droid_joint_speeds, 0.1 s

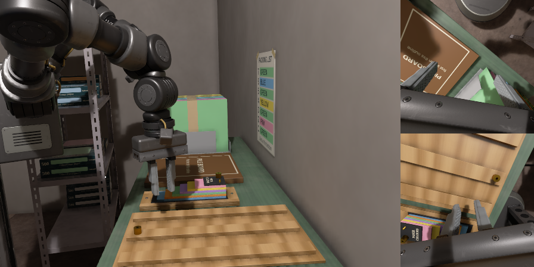R joints 2 115 -10 129 -68 14 36, 310 -524 91, 1 0 -100, -100 -5 -1, 27. L joints 142 -13 -129 96 -31 45 -155, 455 -48 191, 0 0 -100, 0 100 0, 110. Torso joints 611. Base. Camera 87 -1175 349, 43 88 -20, 89 -45 -4

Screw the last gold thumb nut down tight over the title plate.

[0.88, 0.07, -0.96, 0.15, 0.02, -0.06, -1.82, 0.76, 0.00, 0.00, 0.00, 0.01, 0.00, 0.00, 0.00, 0.00, 0.000, 0.000, 0.000, 0.00]
